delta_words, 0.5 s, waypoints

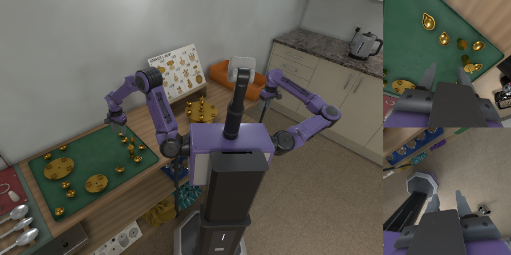R 473 804 1102, 0 100 0, 88 0 47, 42. L -375 885 938, -2 100 -6, 91 0 -43, 53. Base. Camera 1832, 3 67 74, 100 -4 0

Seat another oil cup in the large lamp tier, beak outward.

R right 0 L left 138 down 41 near 163 tipaway 2 ccw 40 B500500500
